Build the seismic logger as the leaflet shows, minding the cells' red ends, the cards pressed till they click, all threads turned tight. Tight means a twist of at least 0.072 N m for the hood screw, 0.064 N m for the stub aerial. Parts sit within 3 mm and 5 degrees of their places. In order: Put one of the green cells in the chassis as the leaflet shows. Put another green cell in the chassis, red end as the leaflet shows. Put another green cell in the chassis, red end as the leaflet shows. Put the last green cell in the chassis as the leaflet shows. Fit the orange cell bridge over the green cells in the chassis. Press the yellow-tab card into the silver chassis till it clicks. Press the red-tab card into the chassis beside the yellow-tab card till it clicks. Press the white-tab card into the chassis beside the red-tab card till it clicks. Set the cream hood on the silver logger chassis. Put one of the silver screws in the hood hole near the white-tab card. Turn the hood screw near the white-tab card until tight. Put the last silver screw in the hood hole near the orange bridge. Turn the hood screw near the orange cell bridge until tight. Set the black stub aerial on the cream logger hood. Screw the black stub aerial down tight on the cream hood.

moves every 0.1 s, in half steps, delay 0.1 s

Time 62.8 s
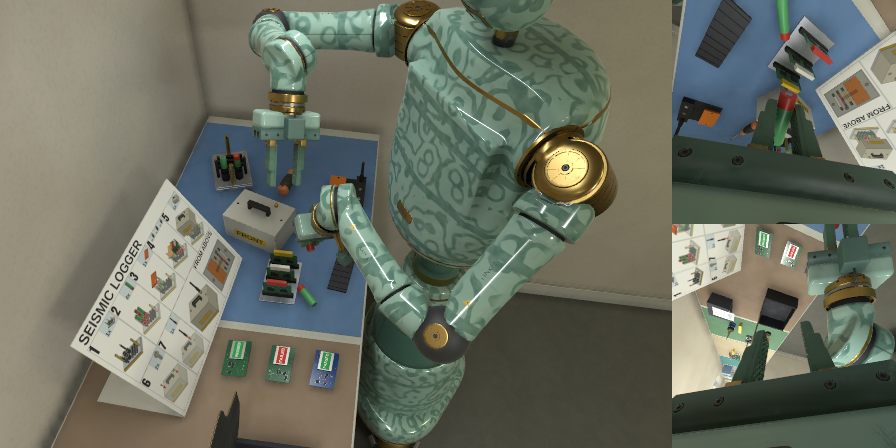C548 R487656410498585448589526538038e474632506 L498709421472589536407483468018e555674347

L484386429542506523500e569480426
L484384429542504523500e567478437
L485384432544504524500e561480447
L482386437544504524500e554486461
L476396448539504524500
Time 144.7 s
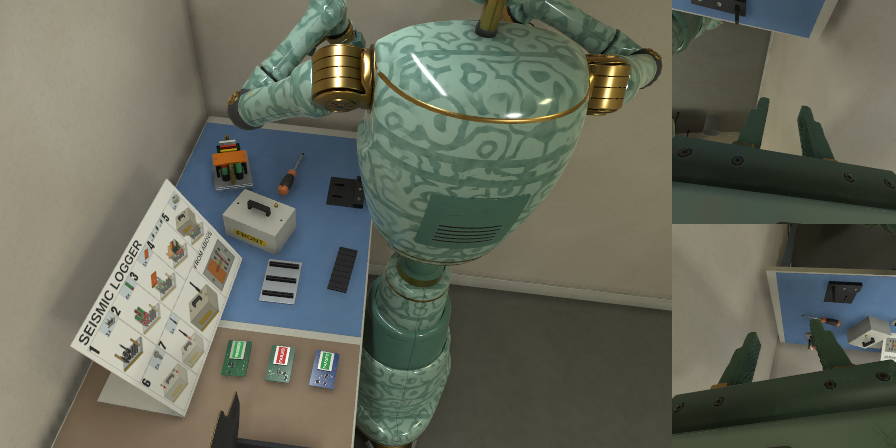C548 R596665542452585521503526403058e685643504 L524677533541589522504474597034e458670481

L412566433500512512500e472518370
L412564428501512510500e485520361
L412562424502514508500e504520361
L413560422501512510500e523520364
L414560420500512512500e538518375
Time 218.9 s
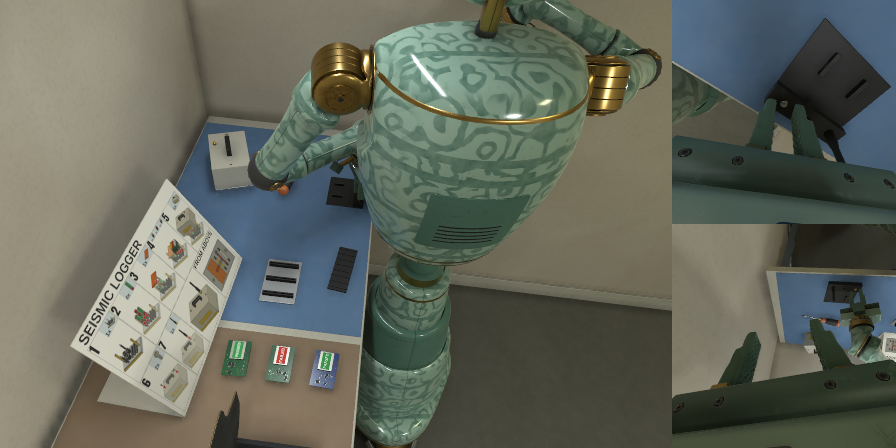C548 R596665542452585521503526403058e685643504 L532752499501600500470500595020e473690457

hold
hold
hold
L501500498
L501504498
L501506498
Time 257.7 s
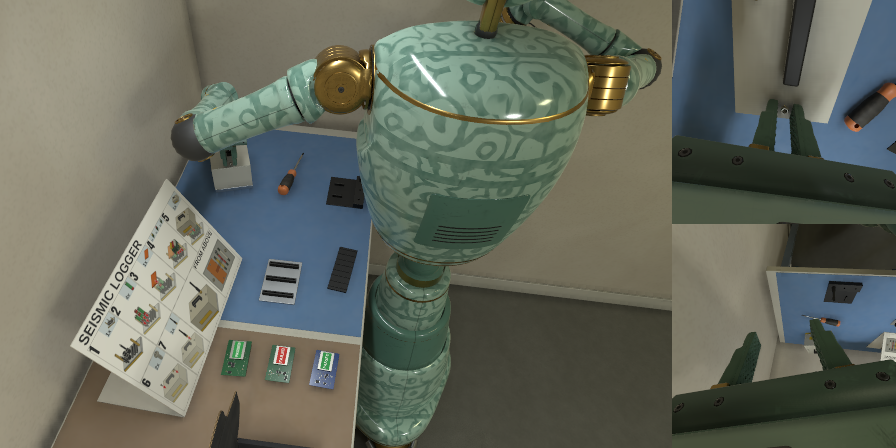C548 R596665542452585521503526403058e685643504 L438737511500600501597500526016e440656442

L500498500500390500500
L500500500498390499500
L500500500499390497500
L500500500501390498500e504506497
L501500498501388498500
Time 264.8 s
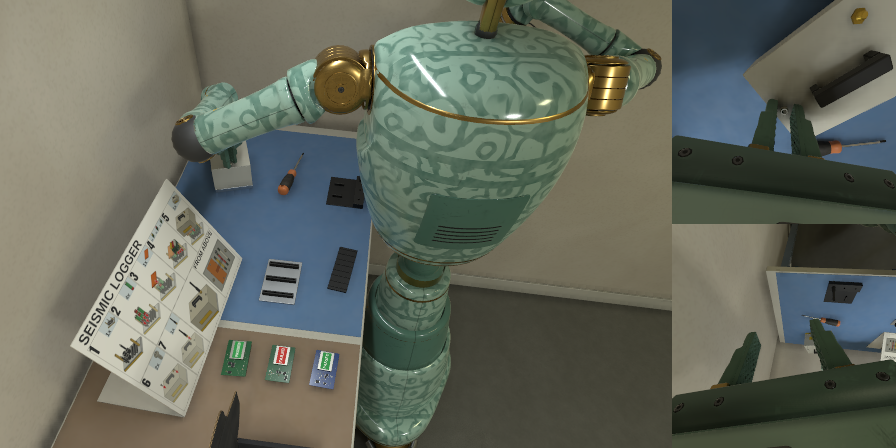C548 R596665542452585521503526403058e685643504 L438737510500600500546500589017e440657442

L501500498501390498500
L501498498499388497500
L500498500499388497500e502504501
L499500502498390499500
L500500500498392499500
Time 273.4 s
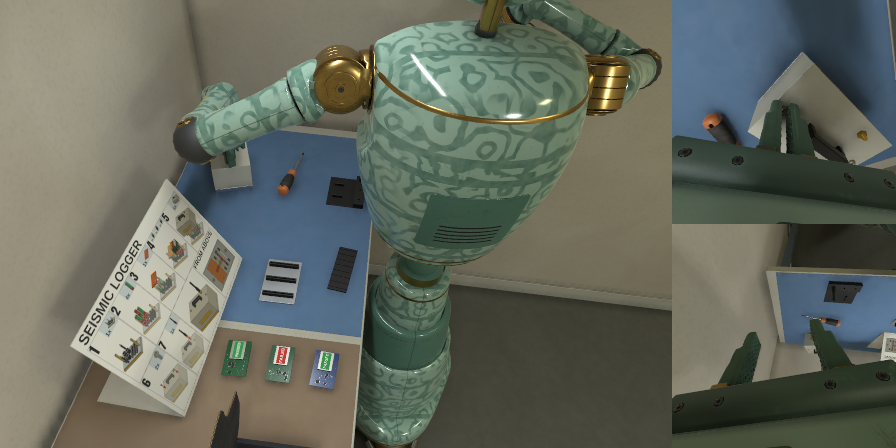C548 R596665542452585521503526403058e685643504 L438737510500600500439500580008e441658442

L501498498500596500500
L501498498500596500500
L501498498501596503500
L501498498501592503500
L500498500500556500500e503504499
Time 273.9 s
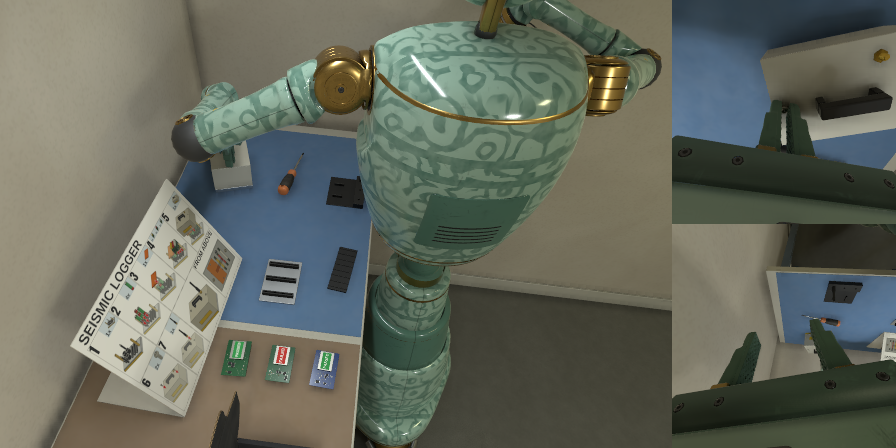C548 R596665542452585521503526403058e685643505 L438737511500600500526500596008e440657442

L498498499500520500500
hold
hold
L500498500500538500500
L500498500501570503500
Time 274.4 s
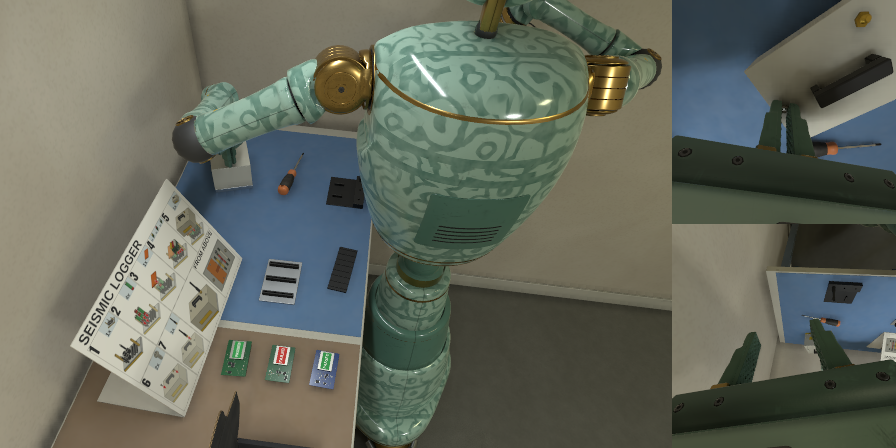C548 R596665542452585521503526403058e685643504 L438737510500600500550500586008e440657442

L501498498501550503500
L501498498500518500500
hold
hold
hold
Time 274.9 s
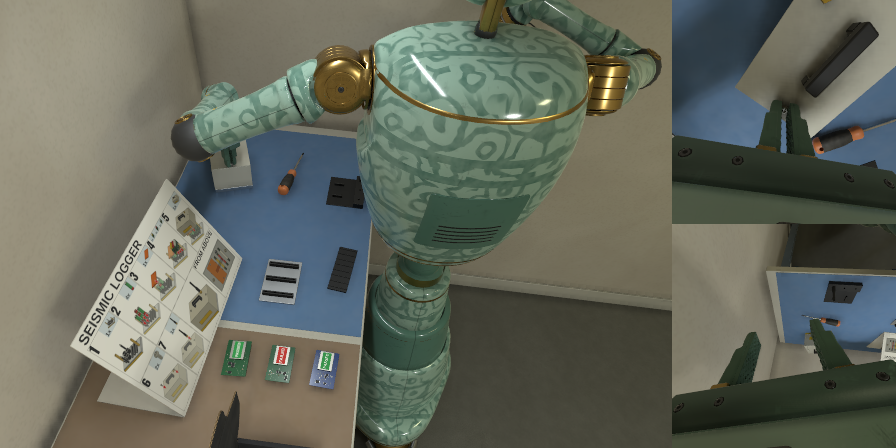C548 R596665542452585521503526403058e685643504 L438737511500600500576500564008e440657442

hold
L501498498500538500500
L501498498499572502500
L500498500499552502500
L500498500500518500500
hold
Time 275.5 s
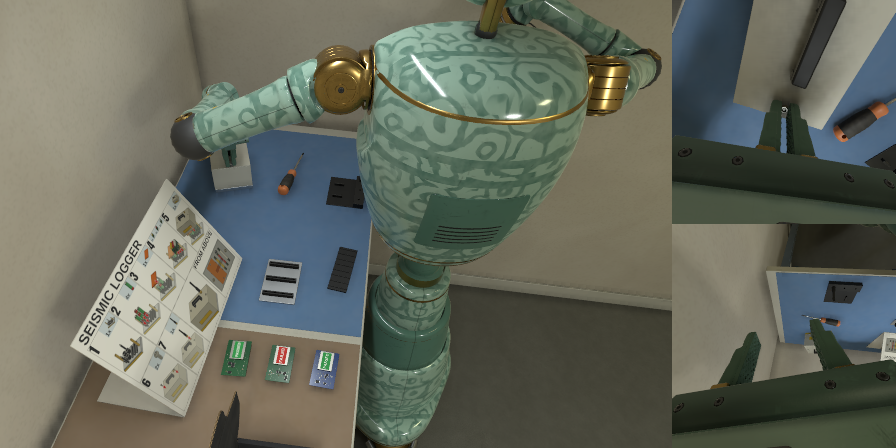C548 R596665542452585521503526403058e685643504 L438737510500600500594500535008e440656443

hold
L500498500502538501500
L500498500502572501500e502504497
L500498500500552500500
L500500500500518500500
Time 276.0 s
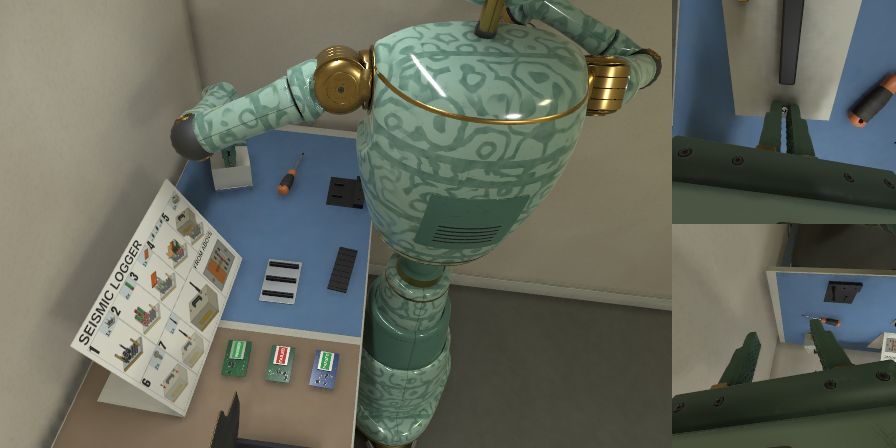C548 R596665542452585521503526403058e685643504 L438737510500600500600500504008e440656442

hold
hold
L500500500500500500510
L500500500500500500508
hold
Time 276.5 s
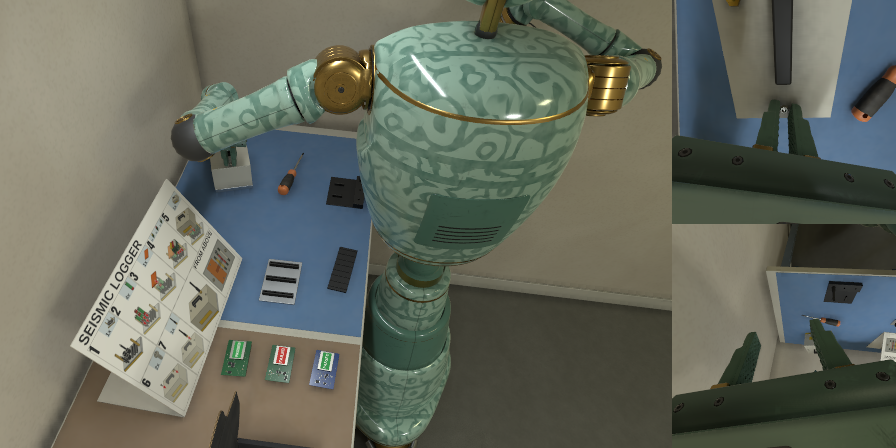C548 R596665542452585521503526403058e685643504 L438737510500600500600500500018e440657442

hold
L501498498500492500500
L501498498500458500500
L500498500500420500500
L500500500499402497500
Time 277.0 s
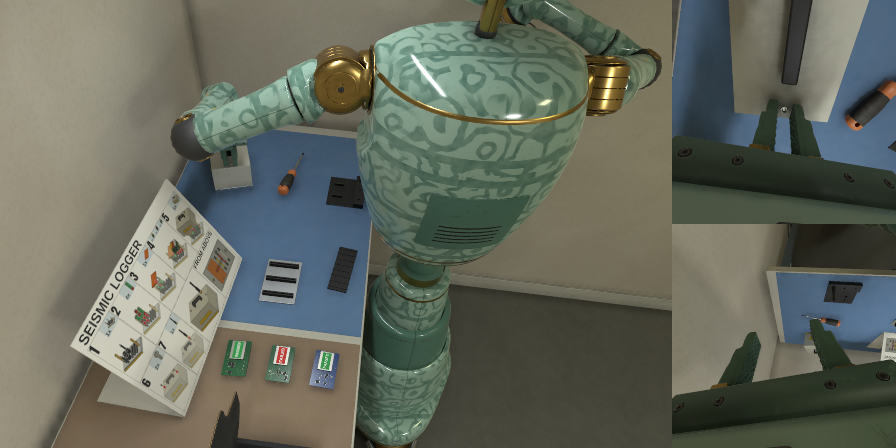C548 R596665542452585521503526403058e685643504 L438737510500600500597500522016e440656442

L500500500499398497500e503506499
L500500500501396498500
L501500498500398500500
L501498498498400499500e503504499
L500498500499398497500
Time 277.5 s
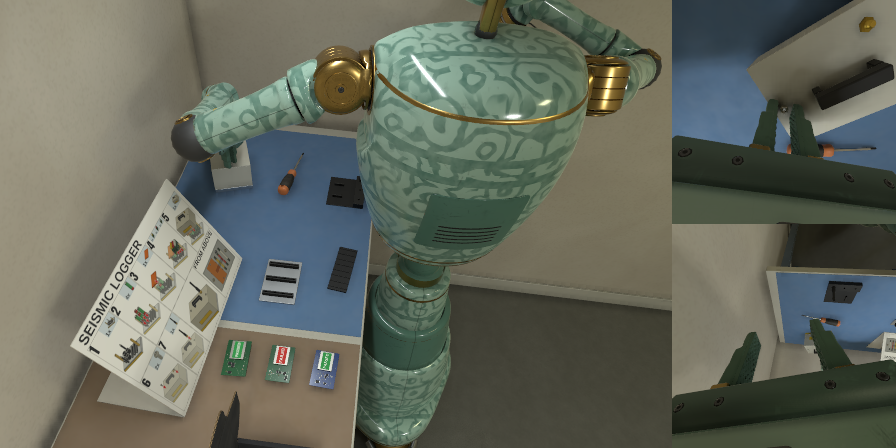C548 R596665542452585521503526403058e685643505 L438737510500600500537500593016e440657442

L500500500501398498500
L500500500501398498500
L500498500499398497500e503506499
L500498500498398499500
L500500500498398499500
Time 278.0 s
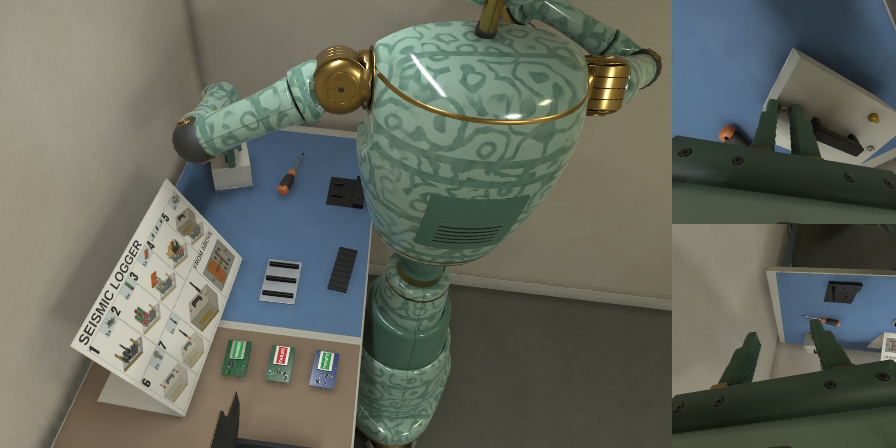C548 R596665542452585521503526403058e685643504 L438737510500600500444500583016e441658442

L500500500501398498500e502504497
L501500498501398498500
L501500498499398497500
L498498499499398497500e503504499
L498498499499404497500
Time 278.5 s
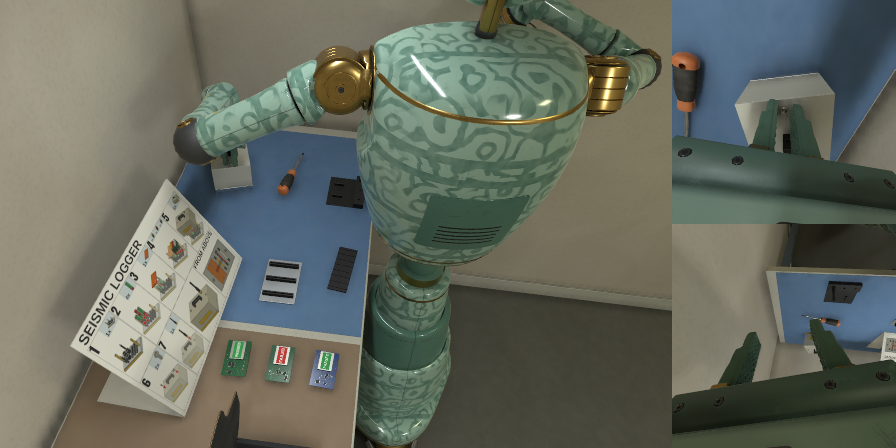C548 R596665542452585521503526403058e685643505 L438737510500600500400500501016e441658442

L501500498500442500500
L502500501500480500500
hold
hold
L501500498500500500484
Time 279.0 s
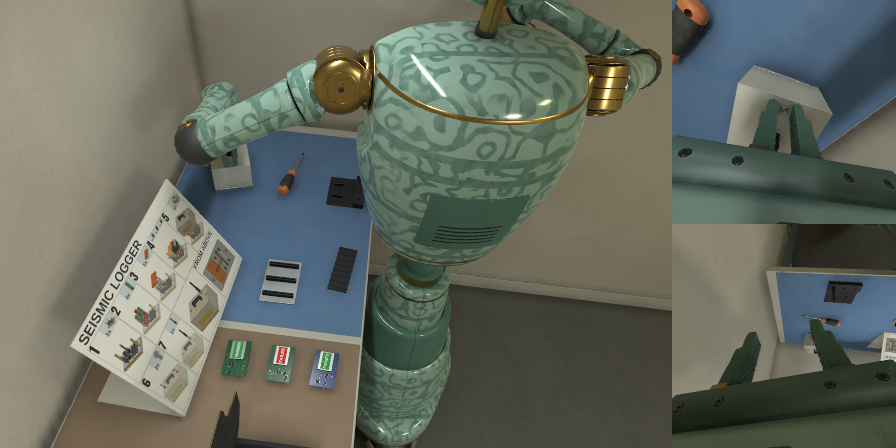C548 R596665542452585521503526403058e685643504 L438737511500600500406500465016e441659442

hold
L500498500
hold
L500498500500508500500
L500498500502546501500
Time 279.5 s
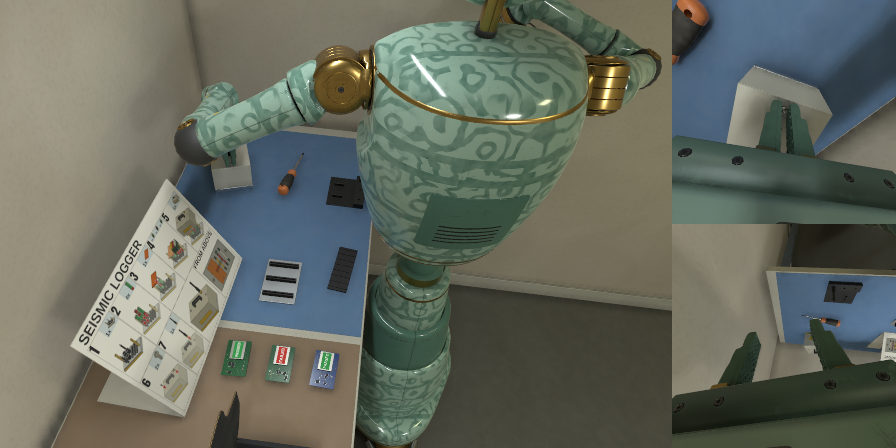C548 R596665542452585521503526403058e685643504 L438737510500600500406500466008e441659442

L500498500501586503500
L500500500501604503500e500502500
L500500500499608502500
L498500499499608502500
L498500499501608503500
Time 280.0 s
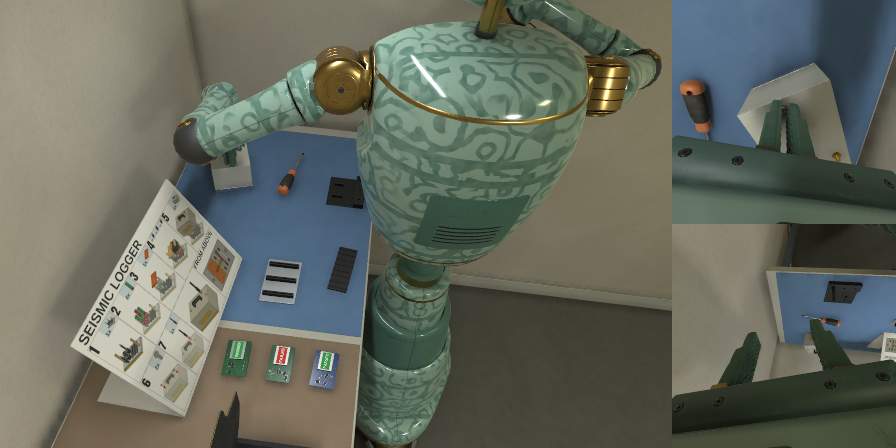C548 R596665542452585521503526403058e685643505 L438737511500600500412500547008e441658442

L498500499501606503500e501500498
L498500499501608503500
L500500500501608503500
L500500500501608503500
L500500500501606503500e500500500
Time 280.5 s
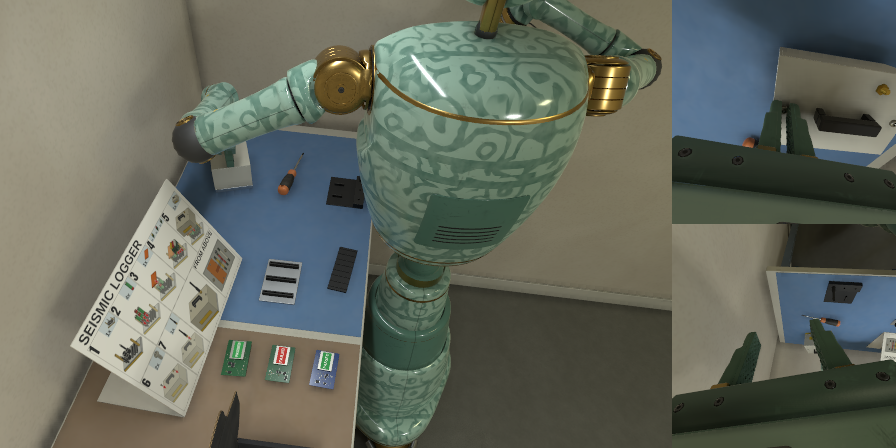C548 R596665542452585521503526403058e685643504 L438737510500600500494500600008e440657442

L500500500499600502500
L500500500500564500500
hold
hold
hold
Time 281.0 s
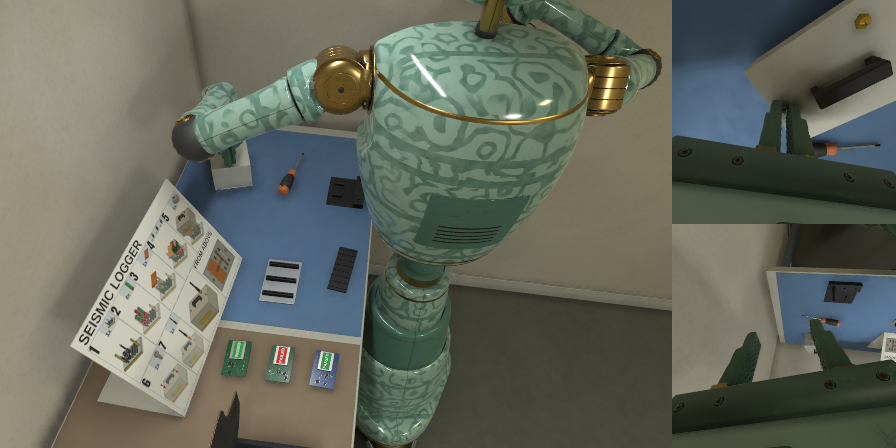C548 R596665542452585521503526403058e685643504 L438737511500600500550500587008e440657443

L500500500500538500500
L500500500501572503500
L500500500501552503500
L501500498500518500500
hold
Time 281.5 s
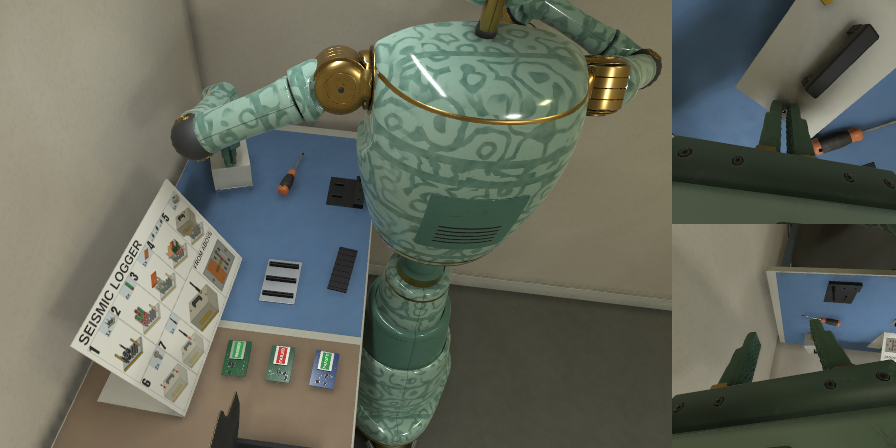C548 R596665542452585521503526403058e685643504 L438737511499600500576500565008e440656443

hold
L500500500500524500500e503506499
L500500500500542500500
L500500500500530500500
L500500500500512500500
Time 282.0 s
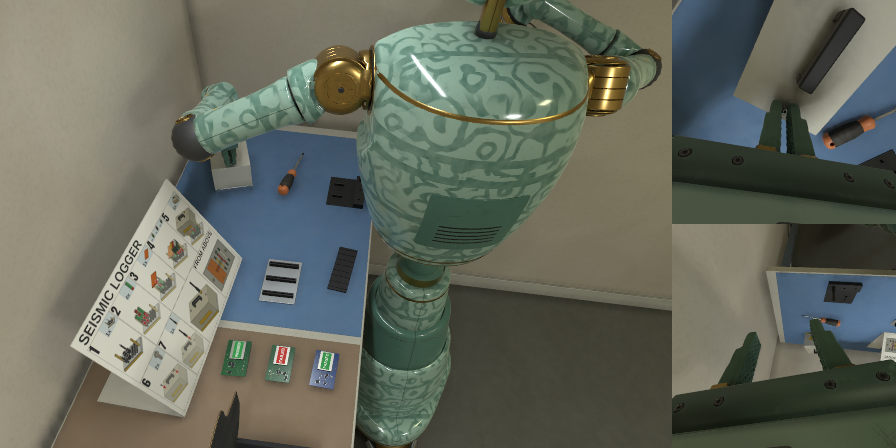C548 R596665542452585521503526403058e685643505 L438737511500600500587500549008e440657443

hold
hold
L501500498500522500500
L501500498502542501500
L498500499500532500500
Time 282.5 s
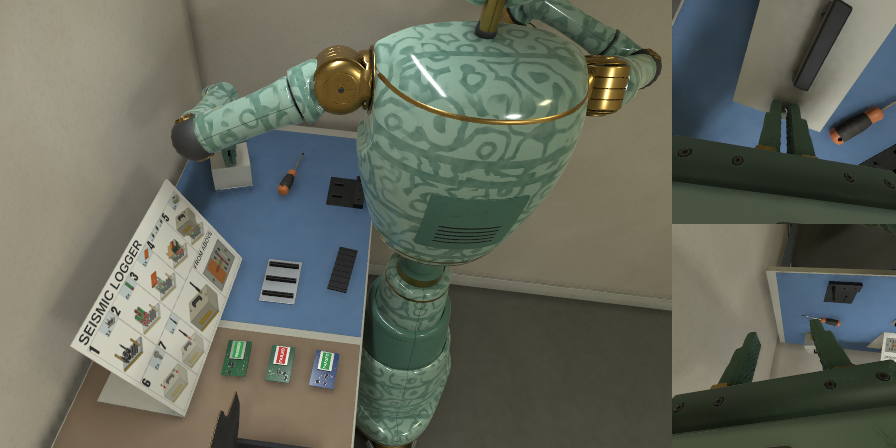C548 R596665542452585521503526403058e685643505 L438737511500600500593500537008e440657443

hold
hold
hold
L500500500501522503500
L500500500501542503500
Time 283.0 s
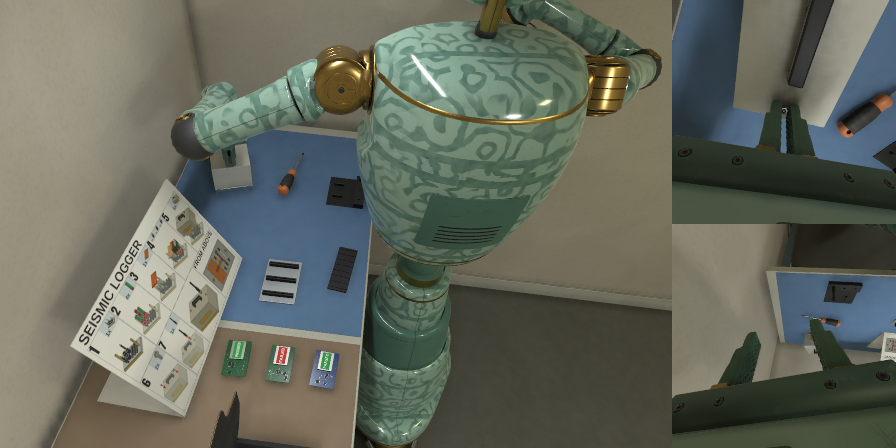C548 R596665542452585521503526403058e685643504 L438737511500600500597500526008e440656443

L500500500500532500500
hold
hold
L498500499502524501500
L498500499502542501500e502504497
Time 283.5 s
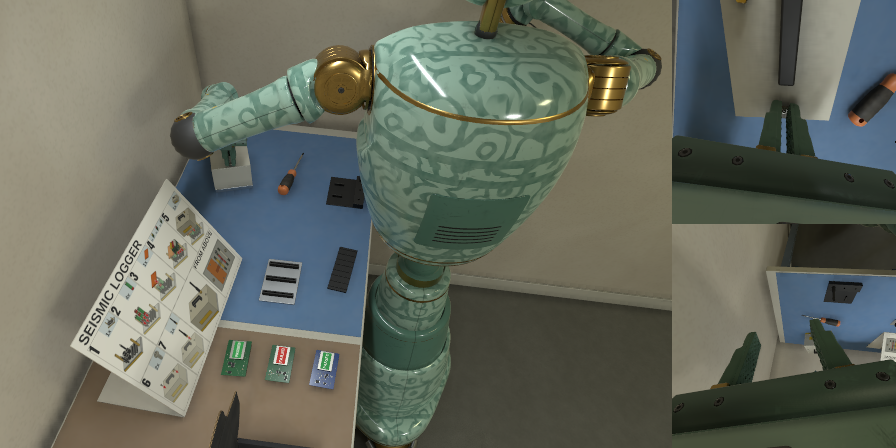C548 R596665542452585521503526403058e685643505 L438737511500600500600500505008e440656443

L498500499499530502500
L500500500499512502500
hold
hold
L498500499500500500512
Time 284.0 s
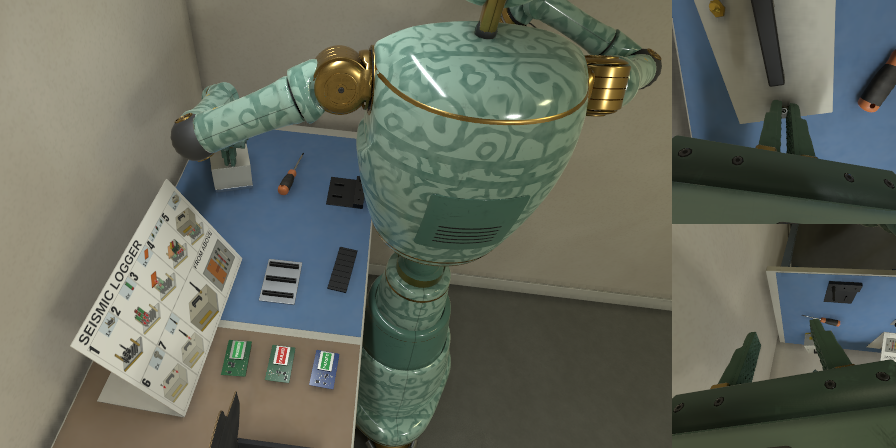C548 R596665542452585521503526403058e685643505 L438737511500600500599501486008e440656443

hold
hold
hold
L503482499
L503452499
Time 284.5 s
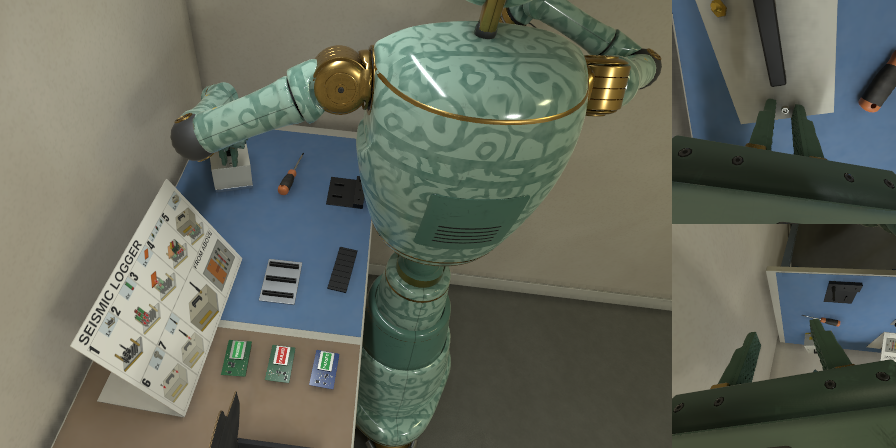C548 R596665542452585521503526403058e685643505 L438737510500600500599500486020e440656443

L518440501500488500504
L551450503499468497500
L584470505499448497506
L609490506498430499500e509528517
L620502507498420499504e522558522
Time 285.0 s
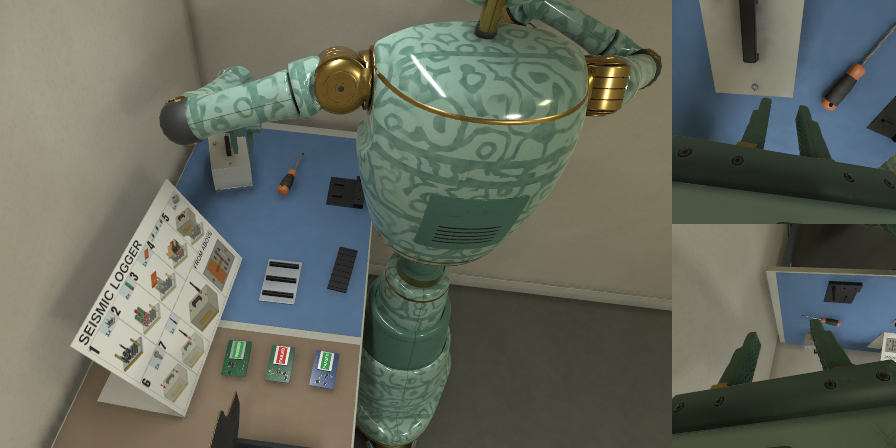C548 R596665542452585521503526403058e685643505 L451725512499600500599501515030e436647444

L625506510499418497500e530568528
L623506509499418497500e537570537
L623506509501418498500e546574541
L625506510501418498500e553572548
L625504510499416497500e562570553
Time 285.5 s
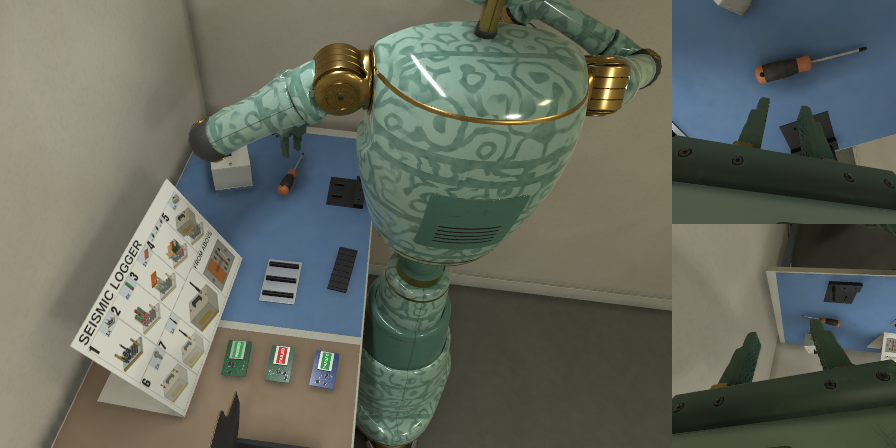C548 R596665542452585521503526403058e685643505 L485726515500600501560500580034e445665452

L623504509498418499500e567564556
L623506509498418499500e575560558
L623506509499416497500e584554556
L623506509499416497500e590548552
L608516507500428500500
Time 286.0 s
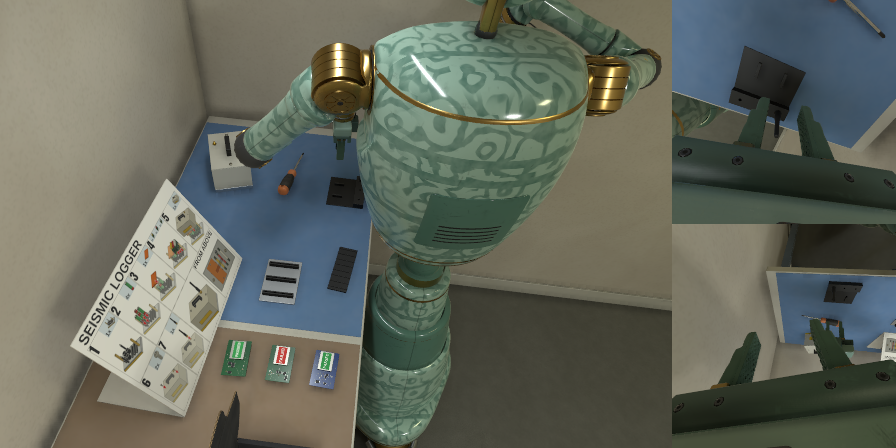C548 R596665542452585521503526403058e685643505 L520728518500600500487500599034e465683467

L575534505500450500500
L542534503501470498500
L514518499
hold
L498500499
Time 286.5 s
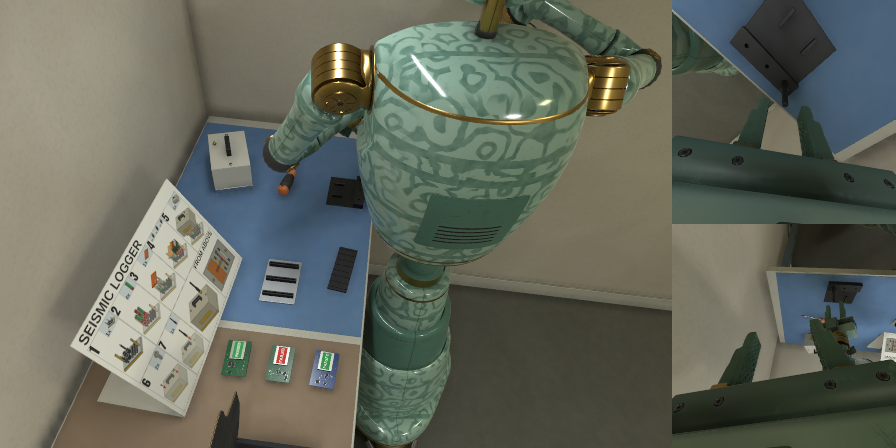C548 R596665542452585521503526403058e685643505 L534734519500600501455499590034e480690472

hold
L499516502500500500497
L499544502
L499566502500500500495
L499574502
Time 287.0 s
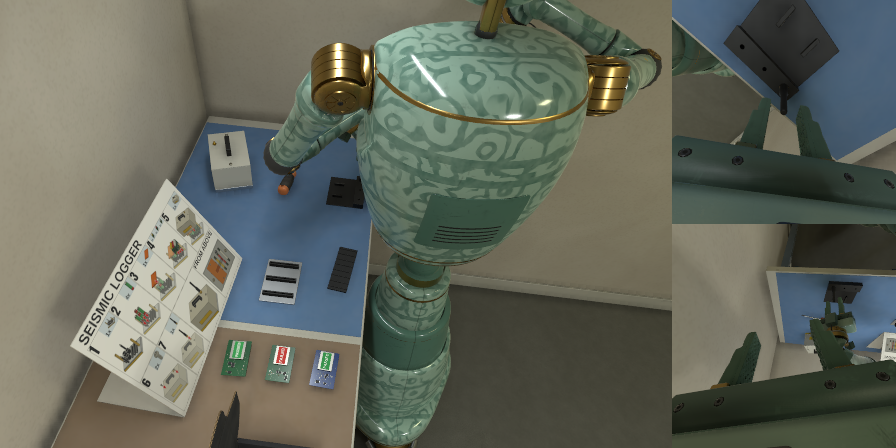C548 R596665542452585521503526403058e685643505 L534740519500600500455500590026e480691471

L502564501501500498500
L500548500
L498528499
L500510500
L500502500
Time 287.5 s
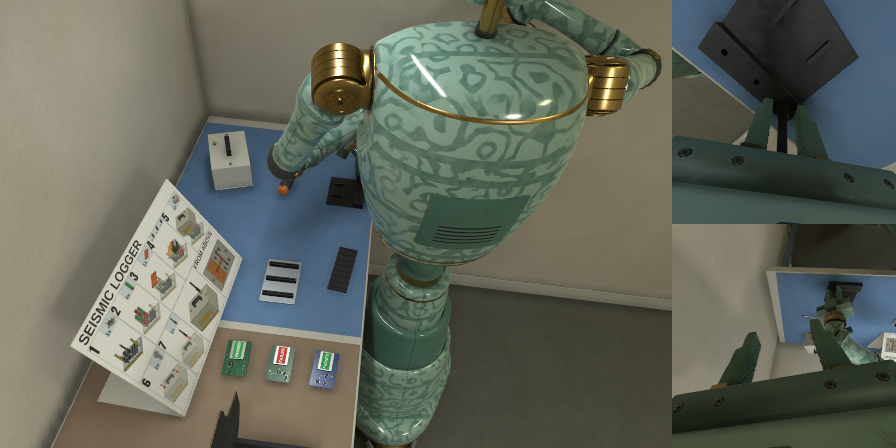C548 R596665542452585521503526403058e685643505 L534754519500600500456500590026e483693468

hold
L501500498500500500481
hold
L500498500
hold
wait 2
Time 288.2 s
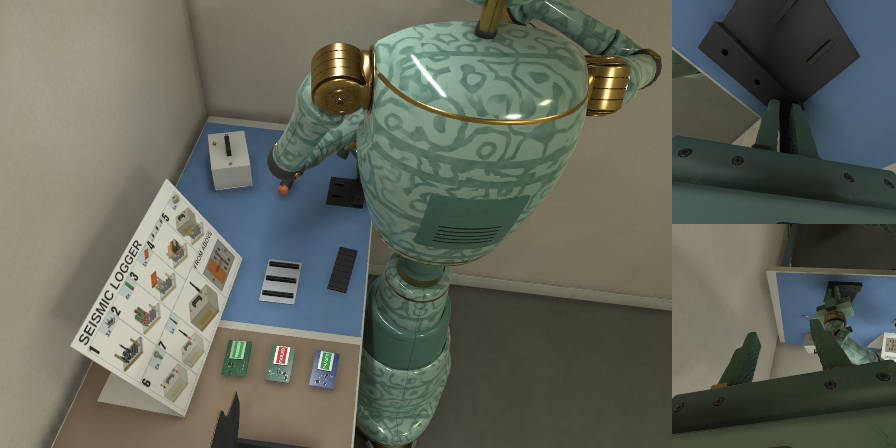C548 R596665542452585521503526403058e685643505 L534754519500600500456500590013e483693468

L499478497
L498454499
L491426500500496500500
L477410501500488500500e480488507
L440422505497470501500e460480498
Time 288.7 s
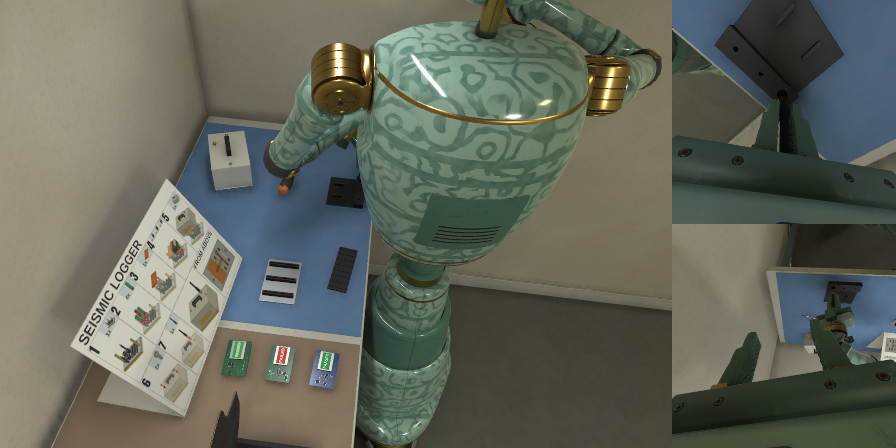C548 R596665542452585521503526403058e685643505 L533742519501600501453499588013e480691469

L400442511497448501500e435468489
L379454513498430499500e423462478
L377462512498418499500e426458473
L387468510498410499500e435458473
L396474506500406500500e445460472
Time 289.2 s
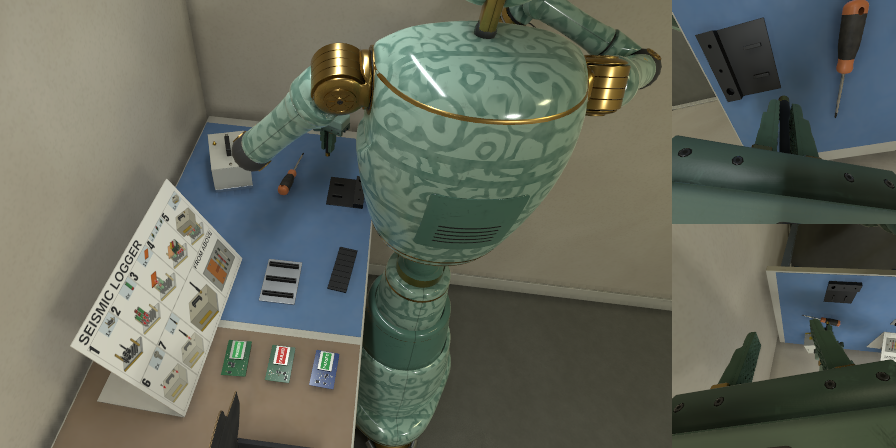C548 R596665542452585521503526403058e685643504 L505727522501600500411501546013e464683465

L401476505500402500500e451462473
L409478504500400500500e458462477
L411480503498400499500e464462478
L414482503498402499500e468464480
L416484503498402499500e470466481
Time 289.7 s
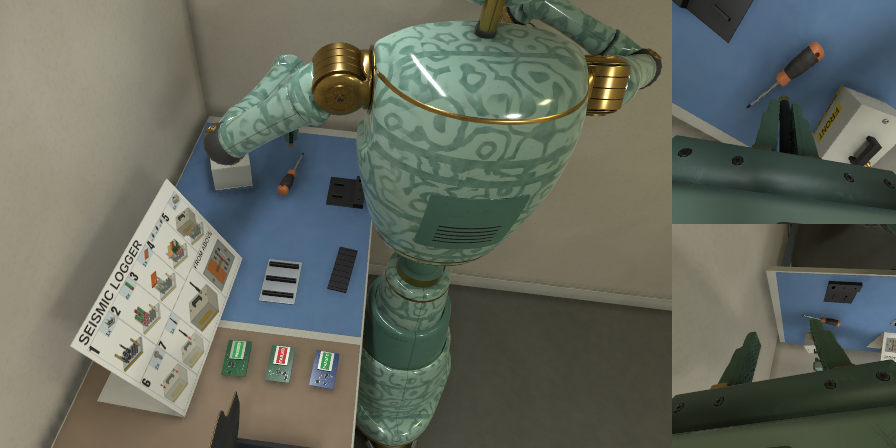C548 R596665542452585521503526403058e685643504 L479721524501600500410501456013e451672457

L413484504500400500500e472466484
L408486509500402500500e477468487
L405488511500402500500e482472492
L397490516500402500500e486476501
L391494519500402500500e491484511
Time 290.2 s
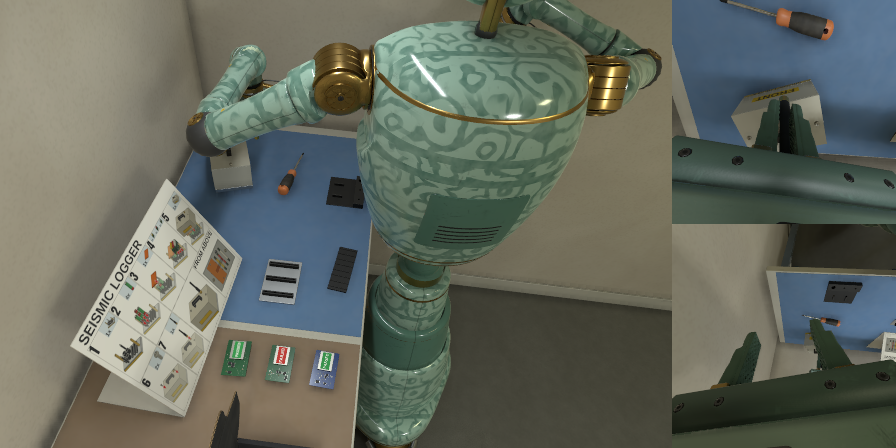C548 R596665542452585521503526403058e685643504 L453718526501600500484500401013e444663454

L382500526500400500500e499492527
L382508531500406500500e507500541
L409524525500428500500
L444538515501456503500
L474528506501480503500
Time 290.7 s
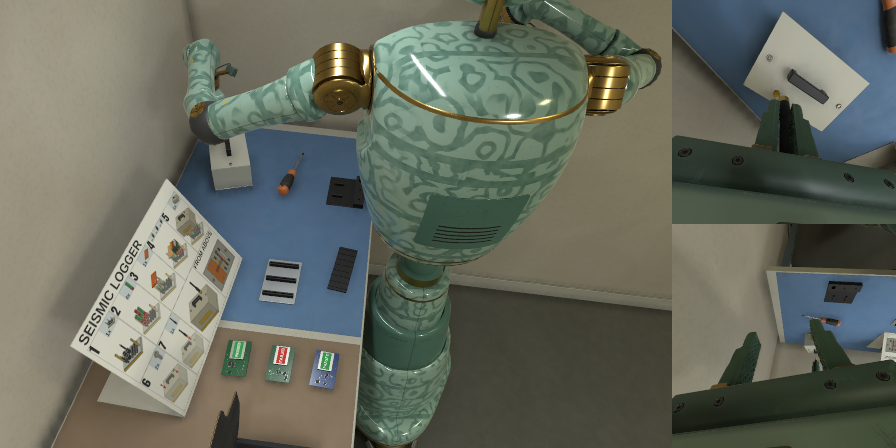C548 R596665542452585521503526403058e685643504 L425721532502600500560499420013e444662462

hold
hold
hold
L502510501497500501500
L502520501496500503500
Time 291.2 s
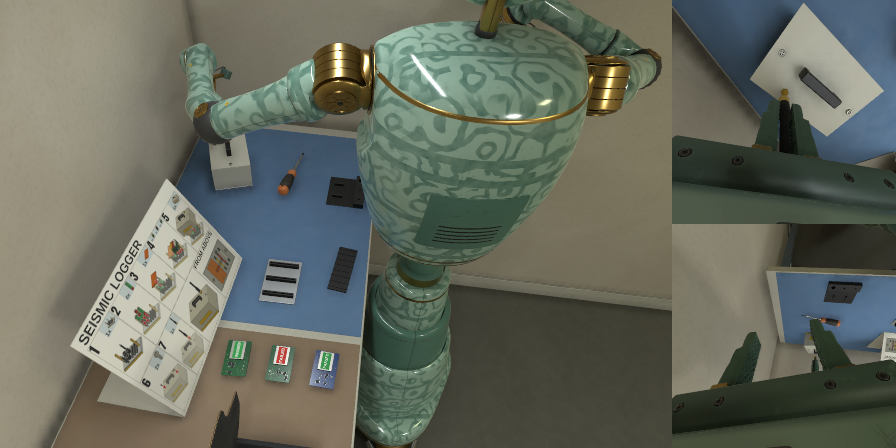C548 R596665542452585521503526403058e685643504 L423724532500600500564500423013e446663464

L502522501
L501516498
L501508498500500500500
hold
L500500500
